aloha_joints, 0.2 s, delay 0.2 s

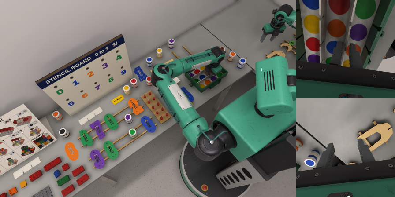R joints 76 98 -75 114 -88 91 -135, 400 -567 140, 0 0 -100, -48 -88 0, 52. L joints 91 -3 -102 94 90 -78 8, 447 -156 43, 0 0 -100, -100 -2 0, 16. Torso joints 571. Base. Camera 4 526 1221, 40 -20 -89, -55 -83 -7
[1.586, -0.059, -1.788, 1.637, 1.569, -1.354, 0.143, 0.15, 1.331, 1.709, -1.303, 1.988, -1.530, 1.586, -2.355, 0.47, 0.571, 0.000, 0.000, 0.000]

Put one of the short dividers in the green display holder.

[1.677, -0.026, -1.704, 1.670, 1.661, -1.427, 0.131, 0.15, 1.340, 1.708, -1.305, 1.989, -1.528, 1.593, -2.353, 0.47, 0.569, 0.000, 0.000, 0.000]
